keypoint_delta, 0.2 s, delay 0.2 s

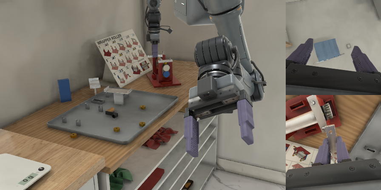R 49 461 1852, 0 100 -1, 4 -1 -100, 19. L 120 292 524, -11 54 -83, 81 -44 -39, 94. Base. Camera 1499, -1 35 94, 100 4 0

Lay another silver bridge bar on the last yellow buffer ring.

R514498602500499482501499519 L500500500 B500500500
